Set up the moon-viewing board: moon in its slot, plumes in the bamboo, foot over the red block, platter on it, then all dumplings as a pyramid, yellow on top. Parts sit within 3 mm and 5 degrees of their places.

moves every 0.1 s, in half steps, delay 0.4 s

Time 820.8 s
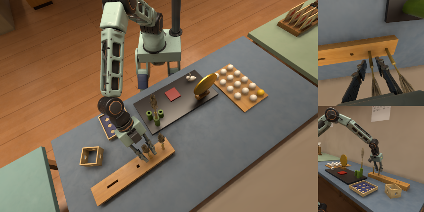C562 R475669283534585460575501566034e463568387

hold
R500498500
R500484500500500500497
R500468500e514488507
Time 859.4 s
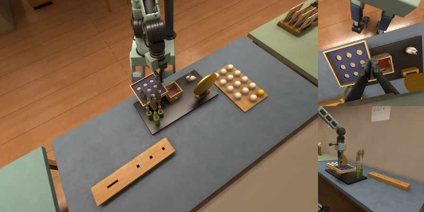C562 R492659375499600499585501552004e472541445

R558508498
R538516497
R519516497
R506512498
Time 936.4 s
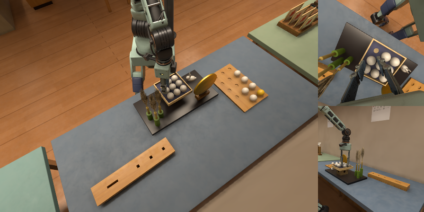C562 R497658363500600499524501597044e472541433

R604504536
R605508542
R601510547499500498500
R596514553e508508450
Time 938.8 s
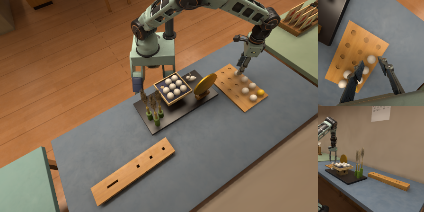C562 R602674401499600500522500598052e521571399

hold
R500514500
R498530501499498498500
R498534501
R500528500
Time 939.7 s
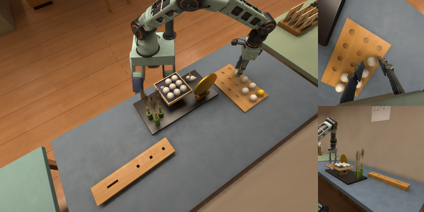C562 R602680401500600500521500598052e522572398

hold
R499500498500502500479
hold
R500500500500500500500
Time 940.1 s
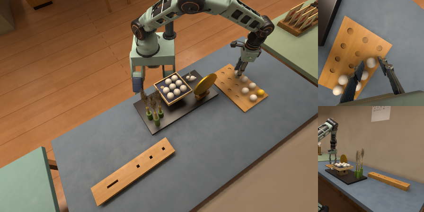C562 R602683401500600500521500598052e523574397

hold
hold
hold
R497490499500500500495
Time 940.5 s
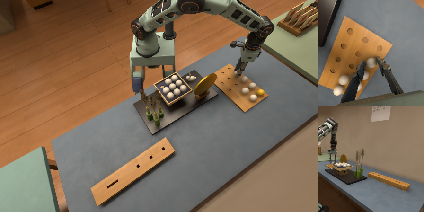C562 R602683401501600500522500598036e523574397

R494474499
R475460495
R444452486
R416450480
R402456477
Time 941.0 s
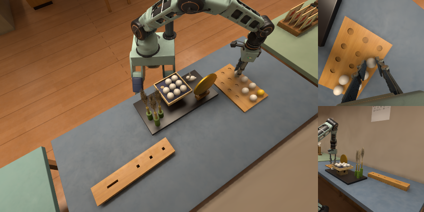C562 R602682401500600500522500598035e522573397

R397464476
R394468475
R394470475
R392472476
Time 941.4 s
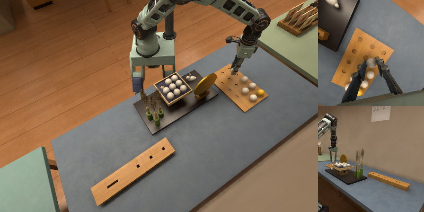C562 R591672398501600499522500598035e511563398

R394472475502502503500
R395470472
R398470470
R399468468
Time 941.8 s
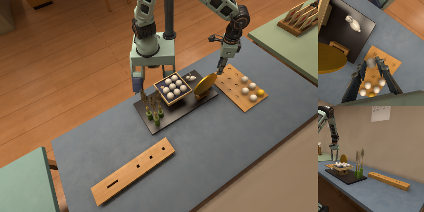C562 R568665392501600499522500598035e491551405

R401466464
R400466462
R399468465
R396474467
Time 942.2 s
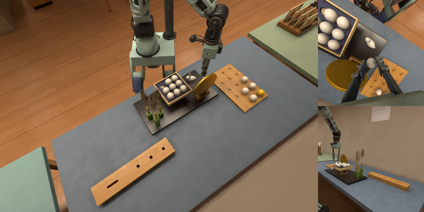C562 R544658386501600500523500597035e477543422

R395484470501502502500
R394496475
R400510481e507502515
R417526489
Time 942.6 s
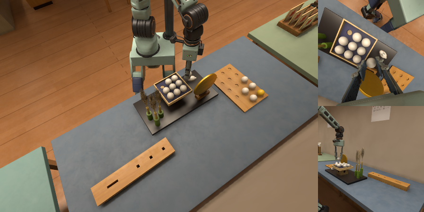C562 R522651378501600500523500597035e477541442

R444534491
R468538494
R485532498
R496522500
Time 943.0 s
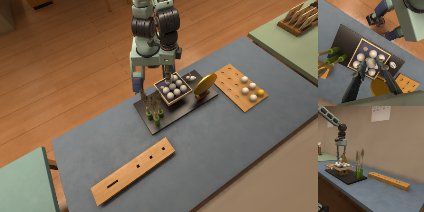C562 R499650373501600501523499597035e478541448

R500514500
R500508500
hold
hold
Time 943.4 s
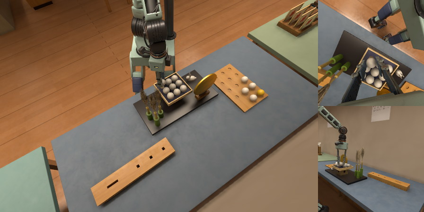C562 R491658371500600501523499597035e476541444

hold
hold
R500510500
R499518503
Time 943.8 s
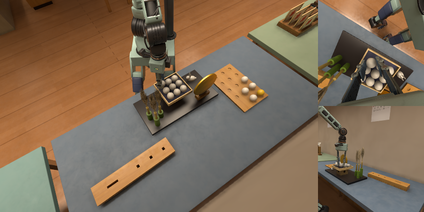C562 R491660372500600500523500597035e476541443

R499516503499498498500
R500508500499498498510
R500502500500500500507
hold
hold
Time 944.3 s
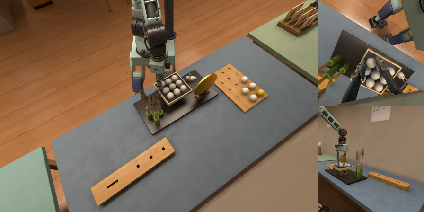C562 R490662372500600500523500597035e475541441

R500498500
R500482500
R504464500500500500510
R526450500
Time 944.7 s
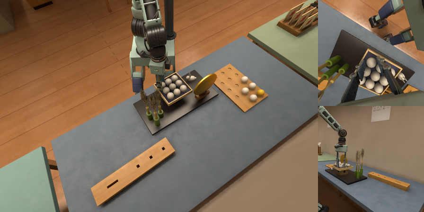C562 R490663372500600500523500597042e475541441

R552446500
R577448501
R594454499
R601460495
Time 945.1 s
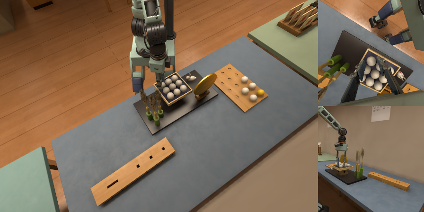C562 R491659372500600500523500597043e476541444

R603462494
R603460491
R602462489
R605468485
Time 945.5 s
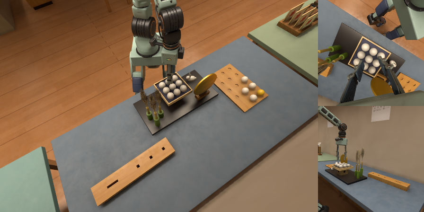C562 R507647372500600500523501597052e478541446

R606478484
R606498487500498500500e514528389
R605518490e532538394
R603540494e547542410
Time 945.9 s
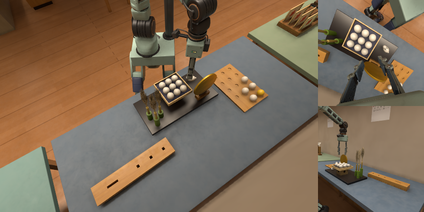C562 R529638370500600500523500597052e475541433

R596554498e556544428
R593562500e561544440
R591566501e566548448
R590564504
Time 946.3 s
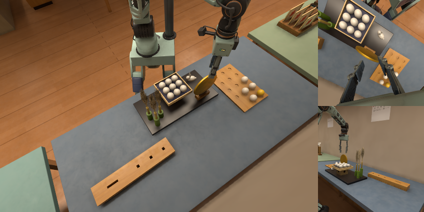C562 R553637367499600500522500598052e479548409

R590560504
R593558505498498497500
R593556505
R581550505
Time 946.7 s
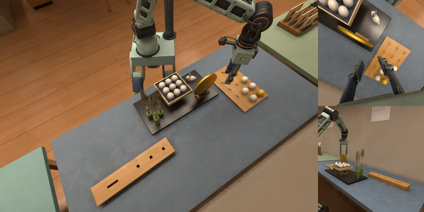C562 R574650368499600501522500598052e494558394

R564546504
R543538501
R526532500
R512524500
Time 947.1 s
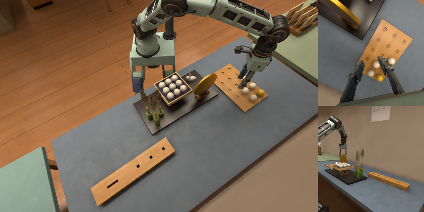C562 R594663369499600501521500598052e512572388

R503516498
R499508498
R500504500
R500502500
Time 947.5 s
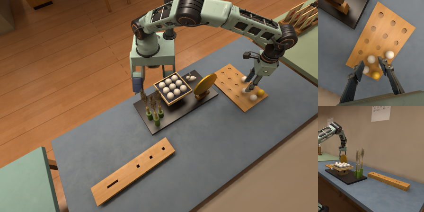C562 R605672370500600500521500598052e522581388

hold
hold
hold
R500514500
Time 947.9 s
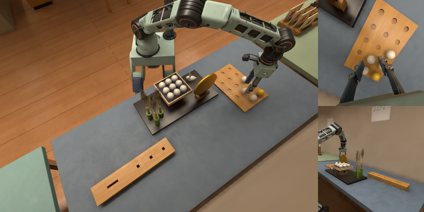C562 R605675370500600500521500598052e522582387

R500530500
R500536500
R500528500
R500518500
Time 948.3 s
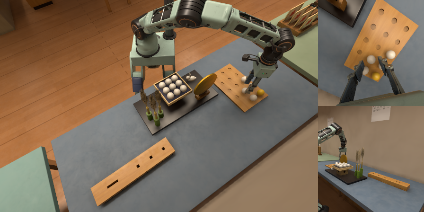C562 R605675370500600500521500598052e522582387

R500508500
R500502500
hold
R500500500500500500479
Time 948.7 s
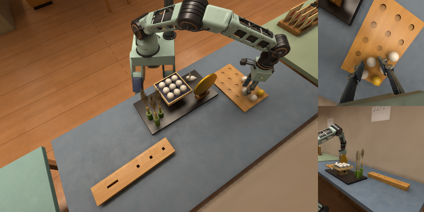C562 R605682370500600500521500598052e523584386

hold
hold
hold
hold
hold
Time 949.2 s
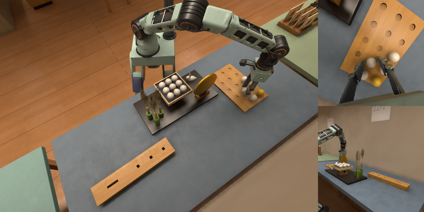C562 R605682370500600500521500598051e523584386

R500498500500500500495
R498484501
R492464503e484482501
R471440507e462458503
R447424510e443438511
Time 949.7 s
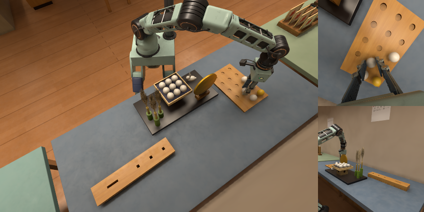C562 R605682370500600500521500598035e523584386

R431420515e433430517
R428424517e430432524
R425428517501502502500e430436528
R421430517
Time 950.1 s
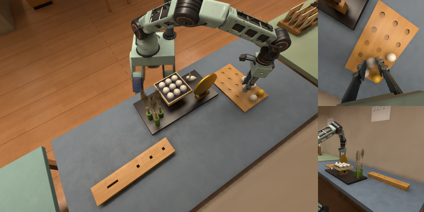C562 R601673371501600500521500598035e519579387

R419432518
R416434518
R413438516
R410442512
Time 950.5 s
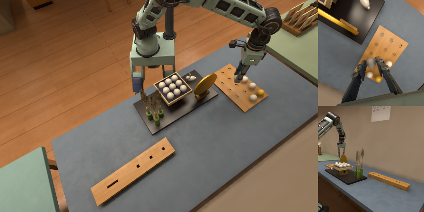C562 R585656374501600499522501598035e503564392

R407452507
R400464500
R396484490
R400504481
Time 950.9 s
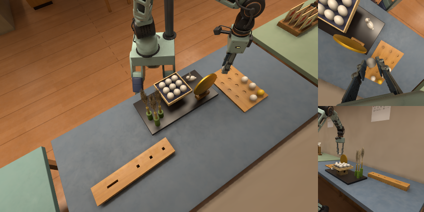C562 R566642378501600499522501598035e487551404

R401520475502502503500
R402528473
R405532473
R412536473500500500500
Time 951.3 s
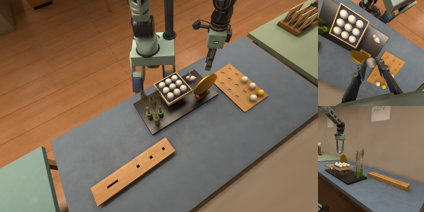C562 R544637377501600499522500598035e476542425

R426536476
R440536481
R462532489
R480528494
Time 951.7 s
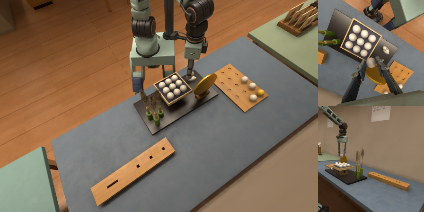C562 R523643371500600500523500597035e475541436

R491520496
R496514498
R500508500
hold
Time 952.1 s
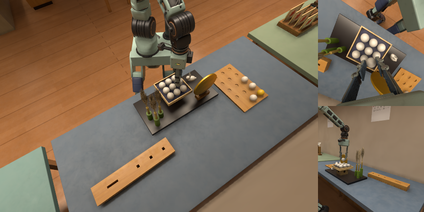C562 R512651367501600500523499597035e475541436

hold
R500500500
hold
hold
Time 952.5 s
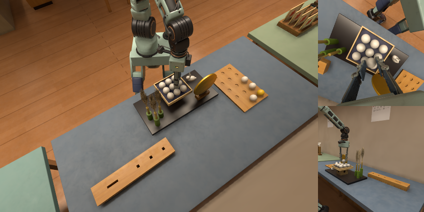C562 R511654367500600500523500597035e474541434

R502508499
R503516501
R503518501
R500514500
R500508500
R500504500500500500510
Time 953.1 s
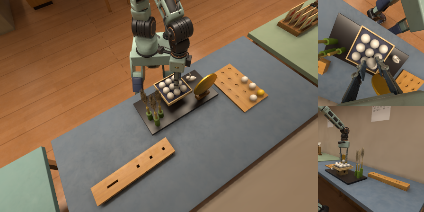C562 R511655367500600500523500597035e474541433

R500500500500500500507
hold
hold
R499498498
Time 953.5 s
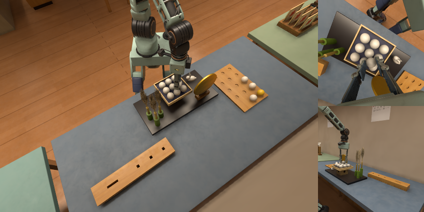C562 R512658367500600500523500597035e473541431

R500482500
R504466502500500500510
R521454510
R543450520
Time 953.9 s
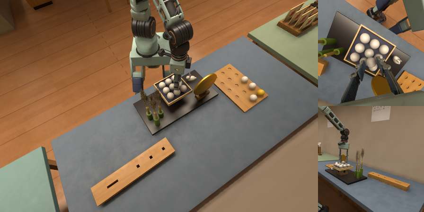C562 R512658367500600500523500597042e473541431

R570454531
R587464539
R593470542500500500500
R595476544
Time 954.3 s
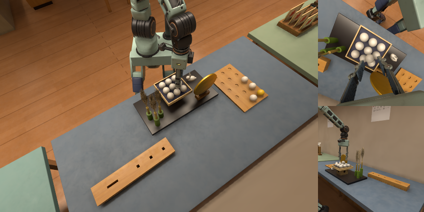C562 R515649368500600500523500597052e474541435

R597482545
R598492542e503510427
R600506534
R602520525
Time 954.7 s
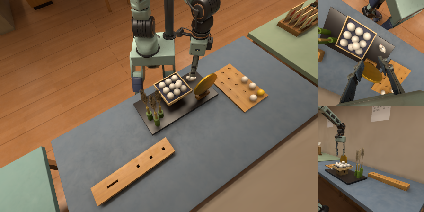C562 R534642377500600500523500597052e476541437

R603530517500498500500
R602538508
R599544503
R598548501
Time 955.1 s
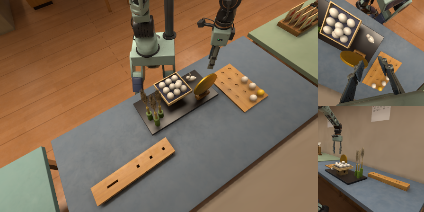C562 R555641385500600500523500597052e477543421

R594550502
R591552501
R591556501
R584558501500498496500
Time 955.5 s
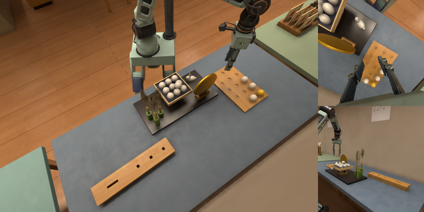C562 R578650388499600500522500598052e493553402

R569554501
R557548499
R537540498
R521534499e519526493
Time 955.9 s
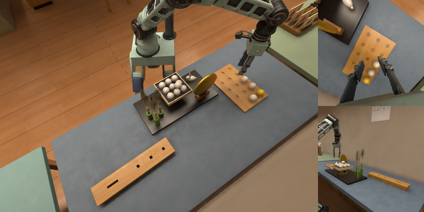C562 R598662389498600501522500598052e512567395

R511522498
R503516498
R499508498
R499504498
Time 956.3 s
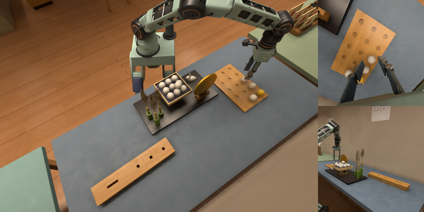C562 R609672389499600500521500598052e524577394

R500502500
hold
hold
hold
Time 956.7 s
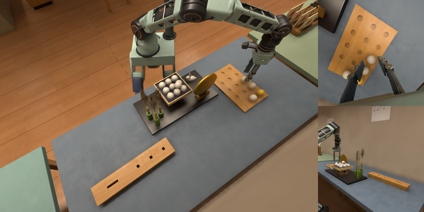C562 R610675389500600500521500598052e525580393

R500514500
R501528502
R501534502
R500528500
R499518498
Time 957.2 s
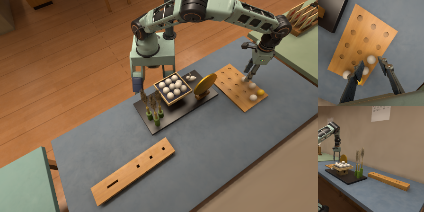C562 R610675389500600500521500598052e525580393

R499508498
R500502500
R500500500499500498479
hold
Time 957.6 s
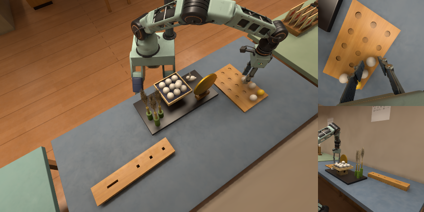C562 R610681389500600500521500598052e527582392

hold
R500500500
hold
hold
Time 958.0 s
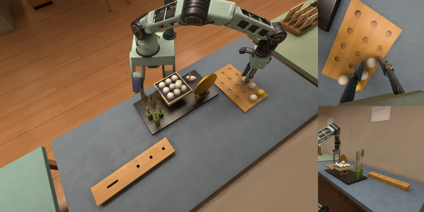C562 R610683389501600500521500598051e527582392

R500500500500500500495
Re505494511
Re509484525
Re512482530
R500500500e512482533
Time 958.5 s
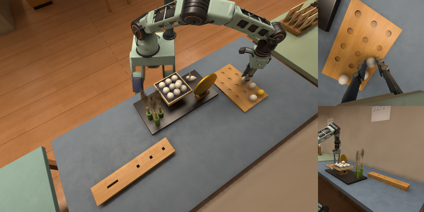C562 R610682389501600500521500598035e526582392

R498494501e507484526
R496480500
R481462500
R453448501
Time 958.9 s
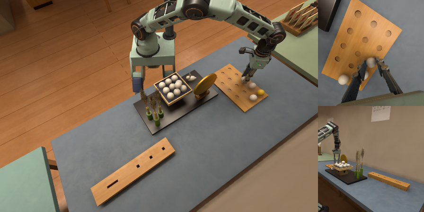C562 R610682389501600500521500598035e528579396

R428446503501502502500
R413448506
R406454505
R402456503
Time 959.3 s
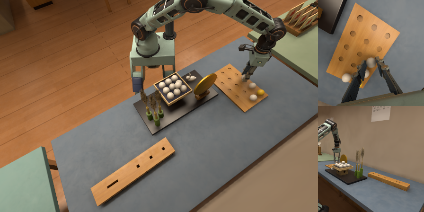C562 R607677389501600500521500598035e526574400

R402460503
R400464502
R398466501
R399470498
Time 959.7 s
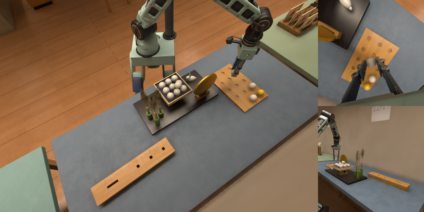C562 R588666390502600499522500598035e510560404

R399470494
R401470487
R400470481502502503500
R401472478
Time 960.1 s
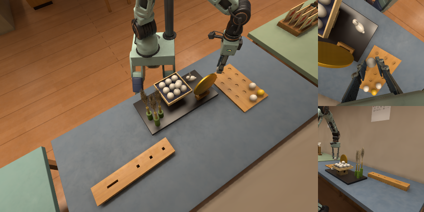C562 R565658390501600500522500598035e493548413

R403476474
R403482472
R402488470
R405494470
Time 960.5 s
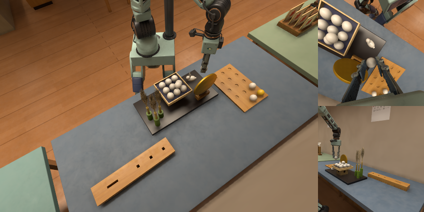C562 R544651387501600500523500597035e480542430

R412500473
R428508477
R446516482
R466522488
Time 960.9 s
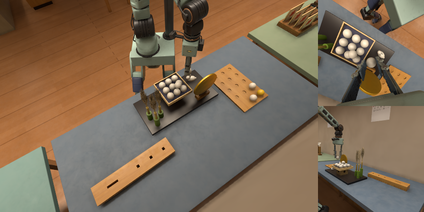C562 R522648380501600500523500597035e475541443

R481522493
R493516497
R500512500
hold
